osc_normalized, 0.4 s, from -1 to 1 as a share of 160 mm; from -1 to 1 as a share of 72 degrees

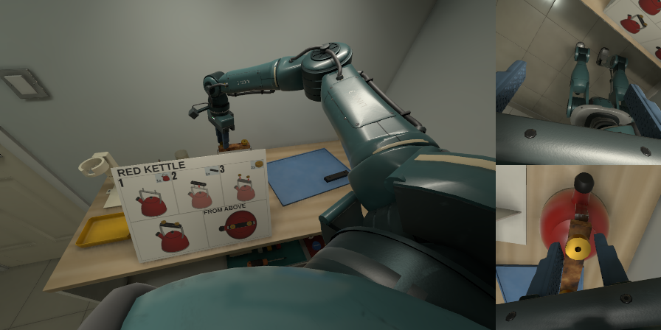R 582 -264 198, 1 1 -100, 100 1 1, 36. L 357 215 499, 0 0 -100, 0 -100 0, 110. Base. Head -34 43. Camera 98 -47 566, 60 -41 -68, -57 -82 0

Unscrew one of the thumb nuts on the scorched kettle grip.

[-0.004, 0.002, 0.000, 0.003, 0.004, -0.559, 0.63, 0.000, 0.000, 0.000, 0.000, 0.000, 0.000, -1.00, 0.000, 0.000, 0.000, 0.000, 0.000]
